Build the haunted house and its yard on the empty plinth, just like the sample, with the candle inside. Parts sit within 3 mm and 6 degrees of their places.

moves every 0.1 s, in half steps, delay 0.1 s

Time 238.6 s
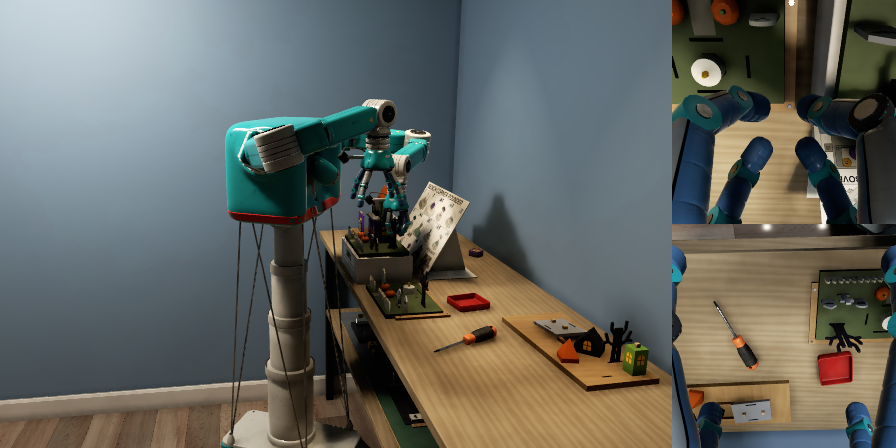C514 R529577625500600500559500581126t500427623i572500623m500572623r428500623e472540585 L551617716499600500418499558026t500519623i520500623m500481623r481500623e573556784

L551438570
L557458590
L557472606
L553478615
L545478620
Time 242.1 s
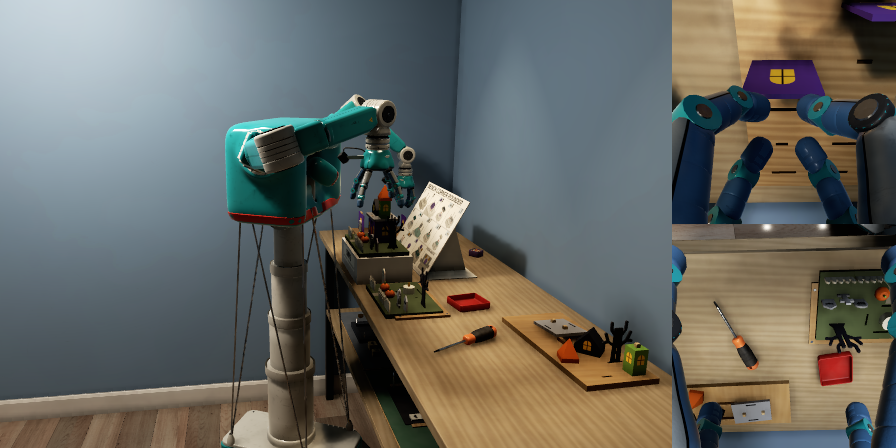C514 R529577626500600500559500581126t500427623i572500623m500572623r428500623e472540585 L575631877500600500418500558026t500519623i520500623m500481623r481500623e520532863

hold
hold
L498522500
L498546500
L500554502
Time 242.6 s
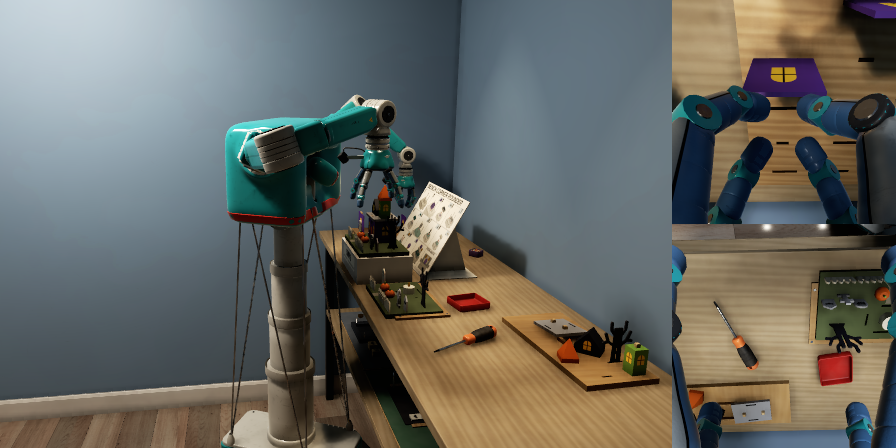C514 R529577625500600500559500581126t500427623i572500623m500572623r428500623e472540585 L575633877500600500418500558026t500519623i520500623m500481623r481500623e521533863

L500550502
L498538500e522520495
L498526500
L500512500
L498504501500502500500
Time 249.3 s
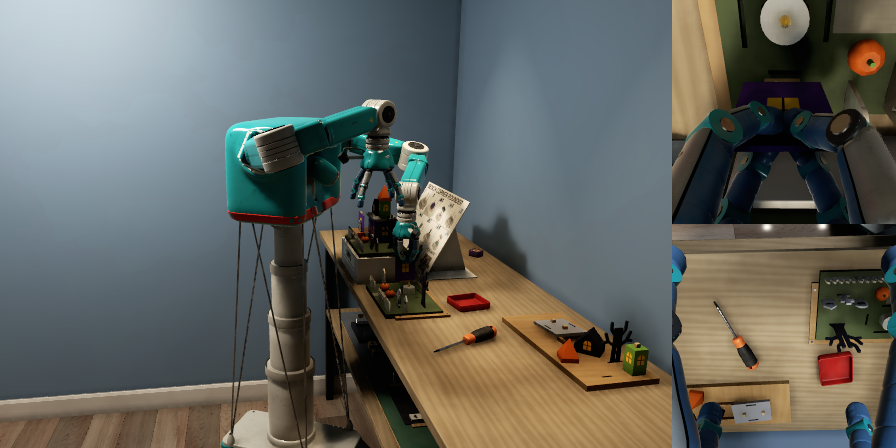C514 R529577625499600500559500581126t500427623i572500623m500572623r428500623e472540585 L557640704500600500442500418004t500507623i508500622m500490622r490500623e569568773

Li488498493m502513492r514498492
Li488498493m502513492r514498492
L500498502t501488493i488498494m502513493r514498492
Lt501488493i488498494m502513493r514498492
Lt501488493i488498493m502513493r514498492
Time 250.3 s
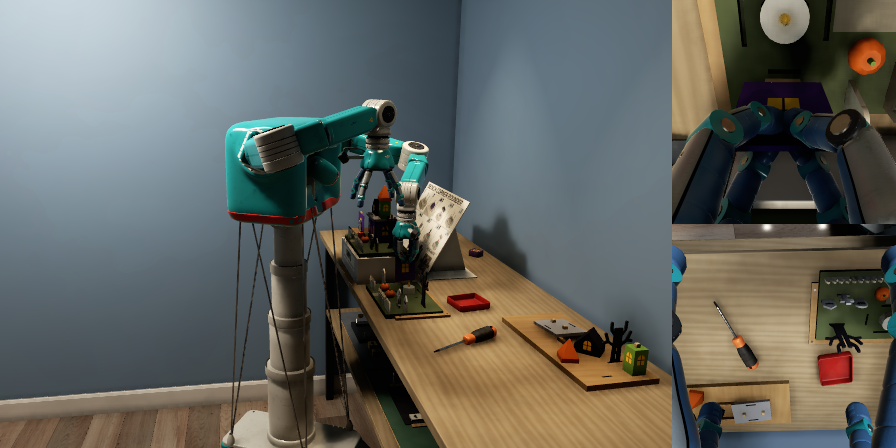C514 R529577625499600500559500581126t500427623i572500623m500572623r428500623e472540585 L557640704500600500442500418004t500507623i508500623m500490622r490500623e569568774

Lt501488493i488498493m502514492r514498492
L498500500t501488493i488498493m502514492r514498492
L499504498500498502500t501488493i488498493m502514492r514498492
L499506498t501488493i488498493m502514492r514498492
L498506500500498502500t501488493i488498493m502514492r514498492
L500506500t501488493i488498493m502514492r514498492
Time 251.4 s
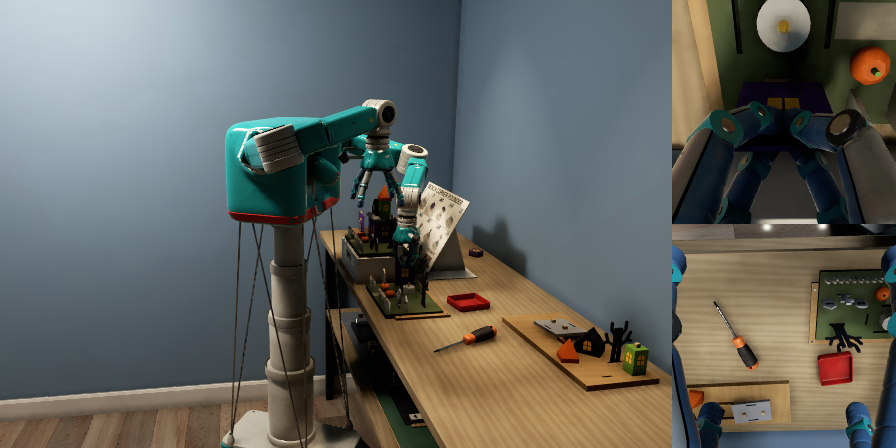C514 R529577625499600500559500581126t500427623i572500623m500572623r428500623e472540585 L557644704498600500444499417004t500507623i508500623m500490622r490500623e568571773

L498508501t501488493i488498493m503514492r513498492
L500506502t501488493i488498494m503514493r513498493
Lt501488493i489498494m503514493r513498493
Lt501488493i489498494m503514493r513498493
Lt501488493i488498493m503514492r513498493
Lt501488493i488498493m503513492r513498493
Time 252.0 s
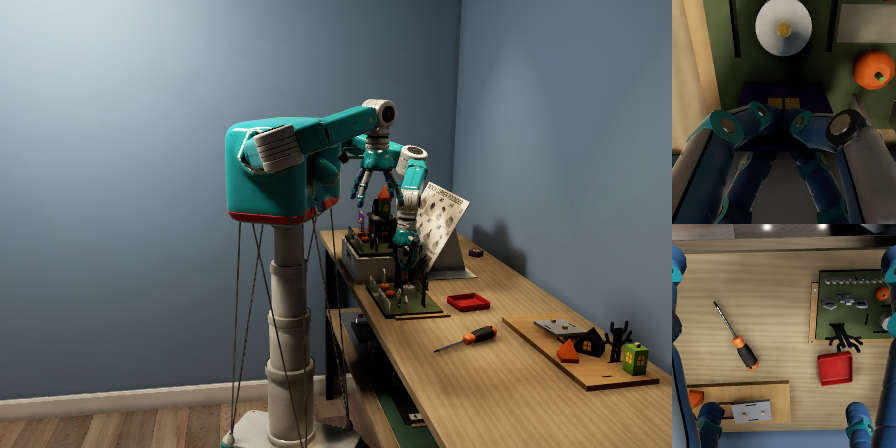C514 R529577625500600500559500581126t500427623i572500623m500572623r428500623e472540585 L557645704499600500444499417004t500507623i508500623m500491623r490500622e568572773

Lt501491495i491498495m502510495r510498495
Lt500497498i497499498m501504498r504499498
Lt500501500i501500500m500499500r499500500
Lt500502500i502500500m500498500r498500500
Lt500503500i503500500m500497500r497500500
Lt500504500i504500500m500496500r496500500
L498500500t500507500i507500500m500494500r493500500
hold
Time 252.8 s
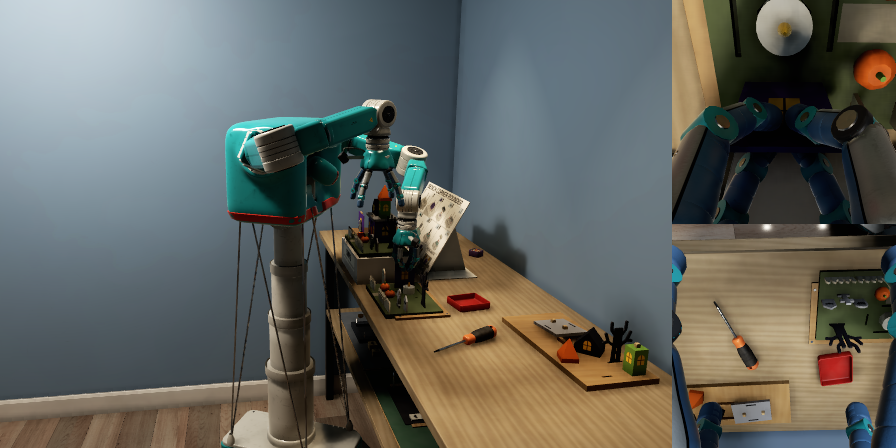C514 R529577625499600500559500581126t500427623i572500623m500572623r428500623e472540585 L557646704498600500444499417011t500511623i511500623m500487623r487500623e568572773

Li504500500m500497500r498500500
Lm500499500
L498492501
L498474501
L499452504t500503500i503500500m500497500r497500500
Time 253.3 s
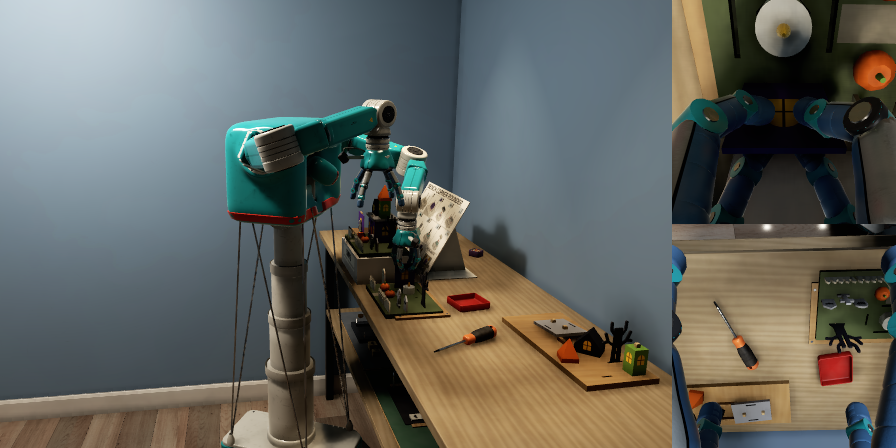C514 R529577625499600500559500581126t500427623i572500623m500572623r428500623e472540585 L557646704498600500444499417021t500517623i517500623m500483623r483500623e568572773

L503424515500502500500
L505402532500508500500e520440536
L505392548500512500500e521428550
L505390559500514500500
L507392567500514500500
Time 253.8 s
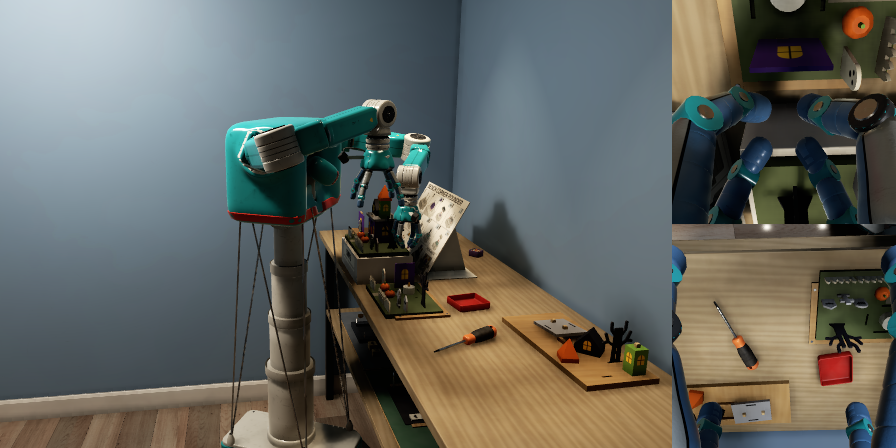C514 R529577625499600500559500581126t500427623i572500623m500572623r428500623e472540585 L558625710499600499439499421026t500520623i519500623m500480623r480500623e572559781

L507398576500518500500
L507410590502522500500
L509422601501524502500
L507432609500524502500
L506440612500526500500
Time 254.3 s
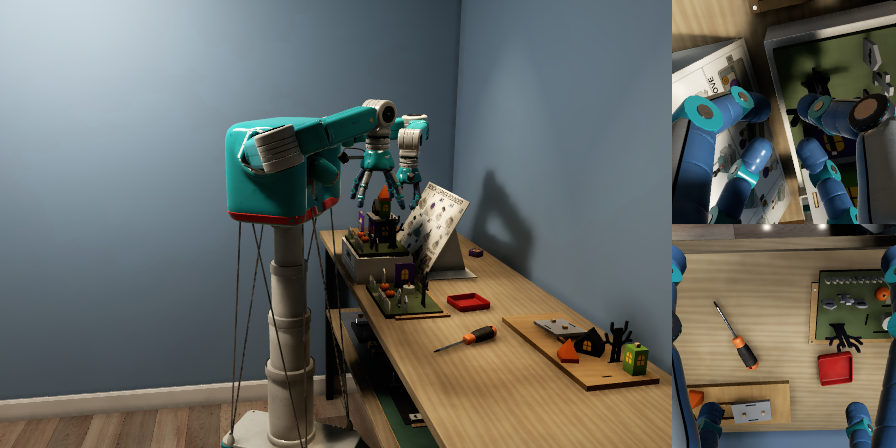C514 R529577625499600500559500581126t500427623i572500623m500572623r428500623e472540585 L561599733499600499426499433027t500520623i520500623m500480623r480500623e572543805

L505456616502528500500
L506474621502528500500
L505494627502530500500
L502510628500530500500
L503518626500530500500
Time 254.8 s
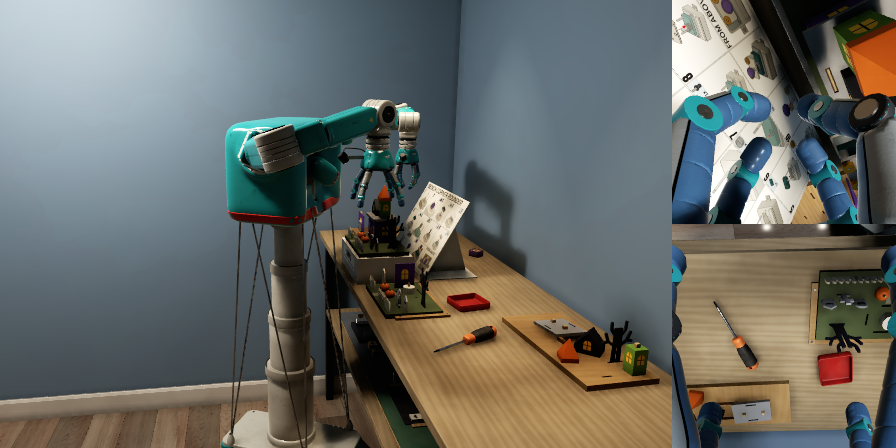C514 R529577625499600500559500581126t500427623i572500623m500572623r428500623e472540585 L563590765499600500411499455027t500520623i520500623m500480623r480500623e557536838

L503518626502530500500
L501518626502530500500
L499520625500530500500
L497520627500530500500
L497518627500532500500
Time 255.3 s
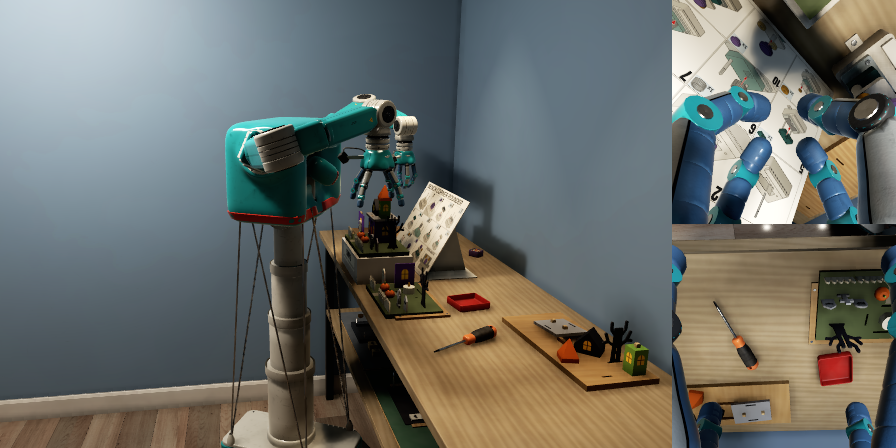C514 R529577626499600500559500581126t500427623i572500623m500572623r428500623e472540585 L564596799499600500402499481027t500520623i520500623m500480623r480500623e527528860

L497518625500532500500e413466512
L497520627500532500500
L493524624500530500500
L491528623500530500500
L492538621500530500500
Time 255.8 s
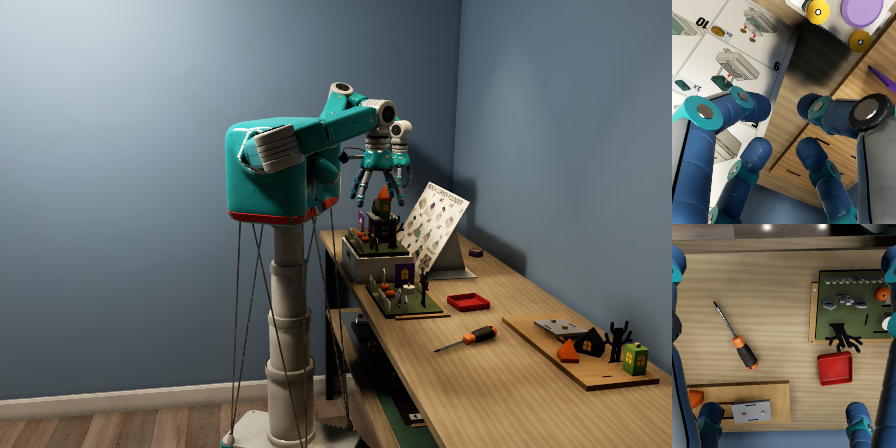C514 R529577626500600500559500581126t500427623i572500623m500572623r428500623e472540585 L563603834499600500400500509027t500520623i520500623m500480623r480500623e504519863

L491548617500530500500
L489552615502528500500
L490554613502528500500
L488554612500528498500
L488554612500528498500
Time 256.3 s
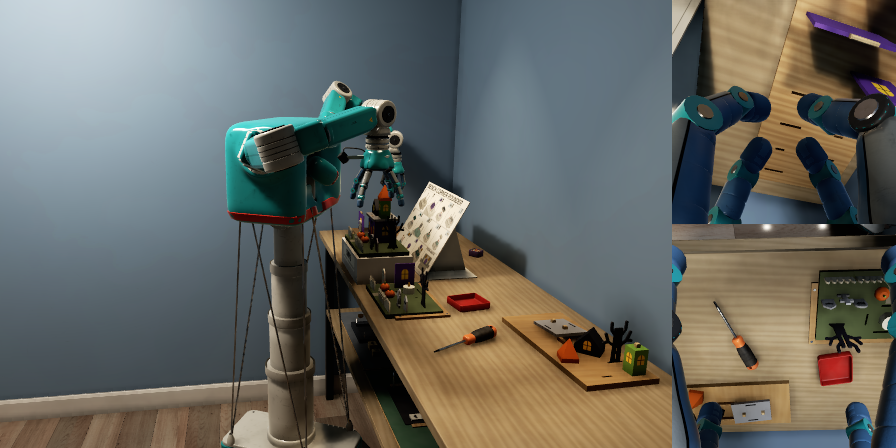C514 R529577626500600500559500581126t500427623i572500623m500572623r428500623e472540585 L561616866499600500406499535027t500520623i520500623m500480623r480500623e503519863

L486552610500528500500
L488548600500526500500
L491536580500520500500
L493522554502514500500
L494510527502508500500
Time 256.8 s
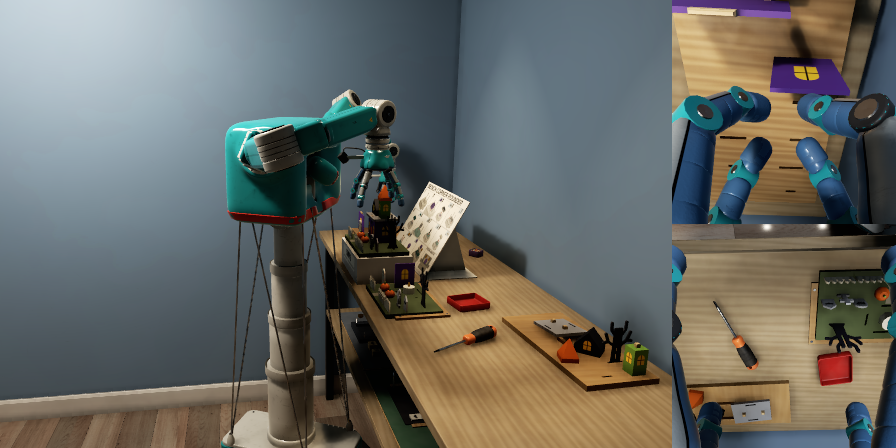C514 R529577626500600500559500581126t500427623i572500623m500572623r428500623e472540585 L558630893500600499416500555027t500520623i520500623m500480623r480500623e513527865

L496502507
hold
hold
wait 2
L500496498
hold
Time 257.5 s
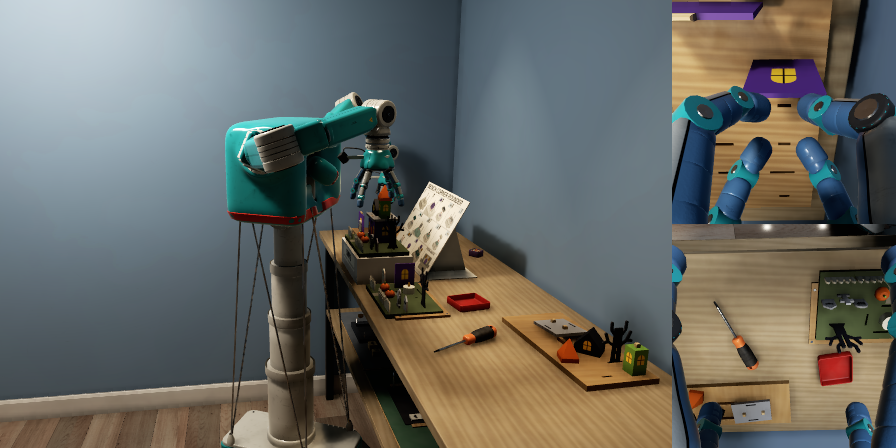C514 R529577626500600500559500581126t500427623i572500623m500572623r428500623e472540585 L558631897500600500418500558027t500520623i520500623m500480623r480500623e515529865

hold
hold
L498522500
L498546501
L498552501
L500548500
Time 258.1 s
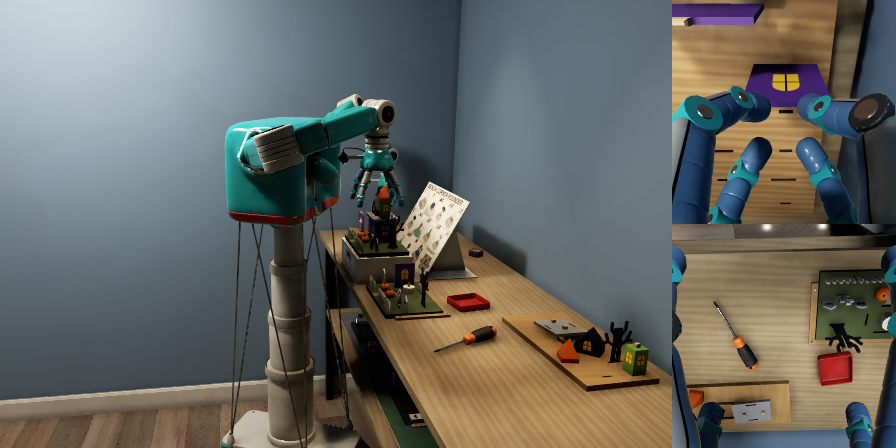C514 R529577625500600500559500581126t500427623i572500623m500572623r428500623e472540585 L558636896500600500418500558027t500520623i520500623m500480623r480500623e518531864

L500538500500502498500
L498526500
L498512501
hold
hold
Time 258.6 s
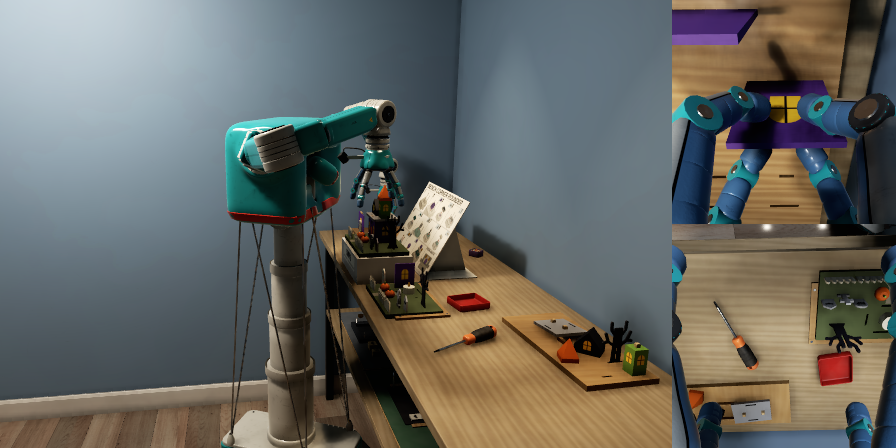C514 R529577626500600500559500581126t500427623i572500623m500572623r428500623e472540585 L558646896500600500419500558027t500520623i520500623m500480623r480500623e523537864

hold
Lt500495500i495500500m500504500r504500500
hold
Lt500495500m500504500r504500500
Lt500495500i495500500m500505500r504500500
Lt500495500i495500500m500505500r504500500
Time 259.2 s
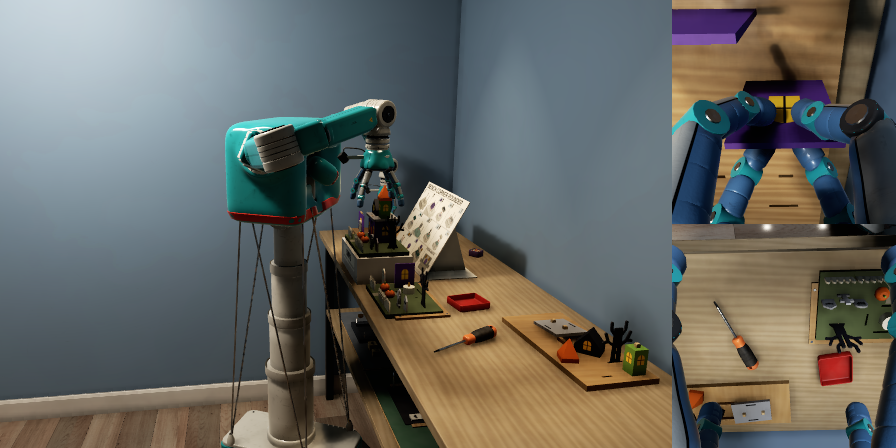C514 R529577626500600500559500581126t500427623i572500623m500572623r428500623e472540585 L558646896500600500419500558018t500515623i515500623m500484623r484500623e523537864

Lt500495500i495500500m500505500r504500500
Lt500495500i495500500m500505500r505500500
Lt500495500i495500500m500505500r505500500
Lt500500499i494500500m500501500r505500500
Lt500497498i496500498m500504498r503500498
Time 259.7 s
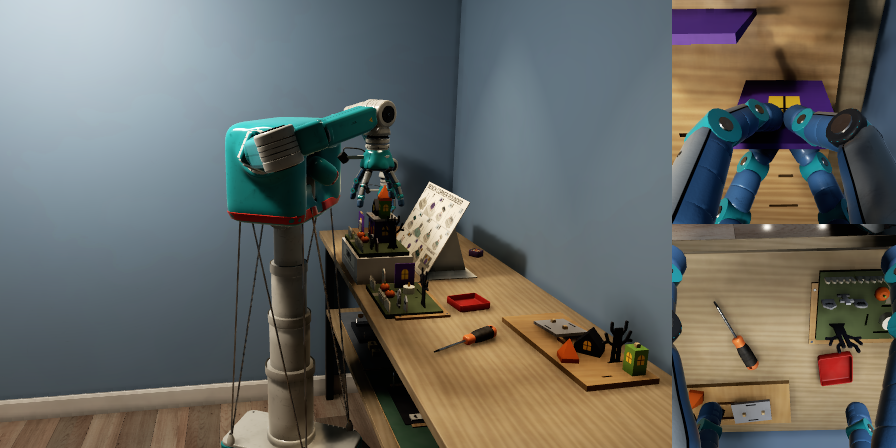C514 R529577626500600500559500581126t500427623i572500623m500572623r428500623e472540585 L558646897500600500419500558007t500509624i510500624m500488624r488500624e523537864

Lt500493496i491500494m500510494r508500495
Lt500489495i487500491m500515492r513500492
L498486500t500489494i486500491m500516491r514500492
L499464498
L502444484m500514492
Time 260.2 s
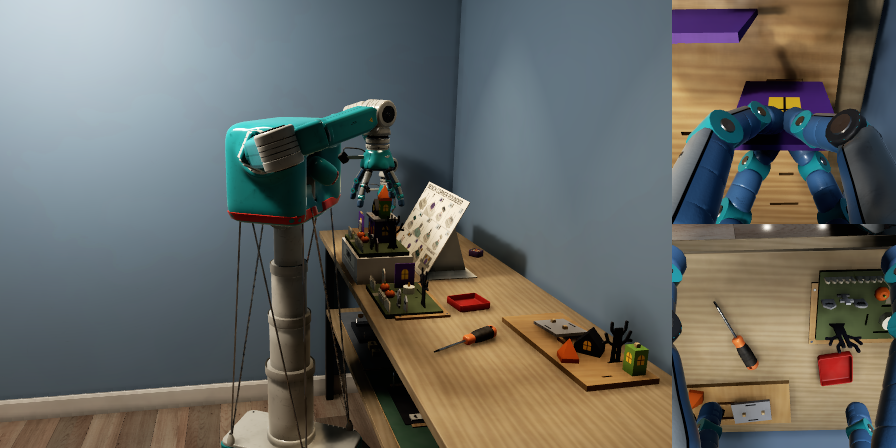C514 R529577626499600500559500581126t500427623i572500623m500572623r428500623e472540585 L558644896500600500419500558004t500508623i508500623m500490623r490500622e522536864

L503436462500504500500
L506432433500510500500
L507430409498514501500
L511428396498514501500
L510430391500516500500e451472497
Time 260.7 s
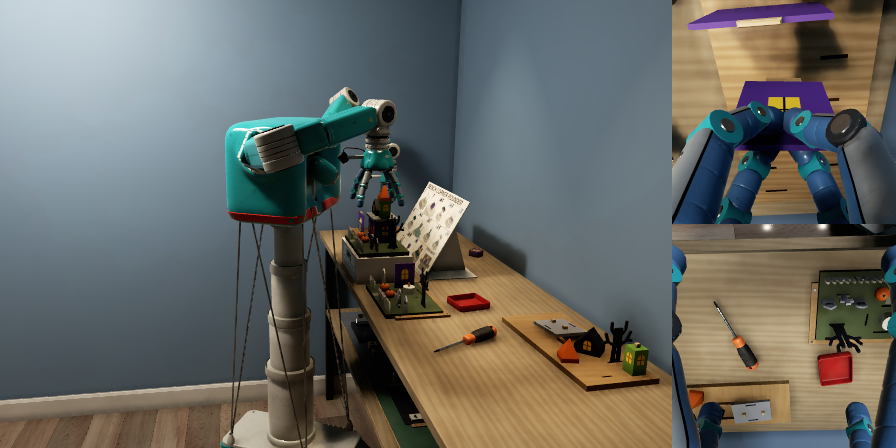C514 R529577626499600500559500581126t500427623i572500623m500572623r428500623e472540585 L559626880500600499424500564004t500507623i508500623m500490623r490500622e510524864

L510430391500516500500
L510430391500516500500
L510432389500516500500
L510438387498518500500
L510448381498518501500
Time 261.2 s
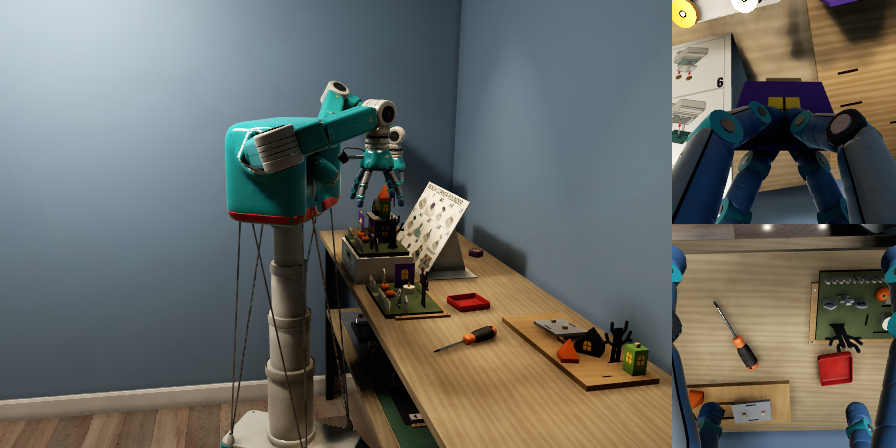C514 R529577626499600500559500581126t500427623i572500623m500572623r428500623e472540585 L562608850501600501434500575004t500507623i508500623m500490623r490500622e500518863

L508462379498520501500
L509472375500520500500
L510474373500520500500
L510474373498522500500
L510474373498522500500
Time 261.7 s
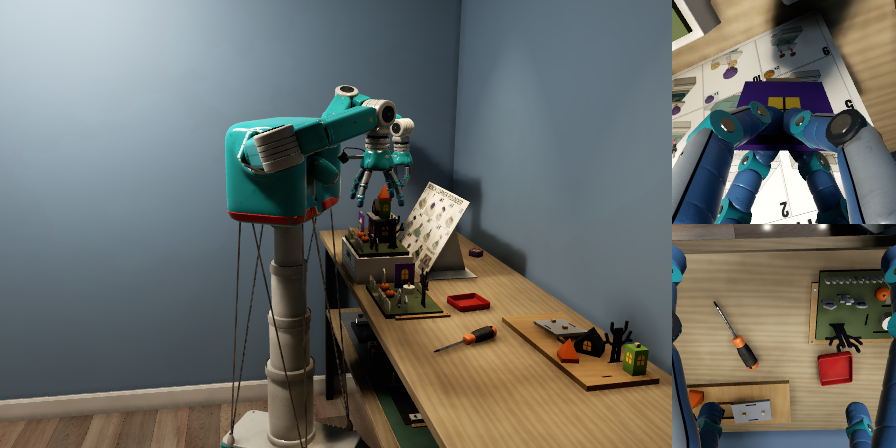C514 R529577626500600500559500581126t500427623i572500623m500572623r428500623e472540585 L564598816500600501450500587004t500507623i508500623m500490623r490500622e511522863

L507476374498522501500
L505476374500522502500e619534450
L506474372500524500500
L506472372500524500500
L504474371498526500500
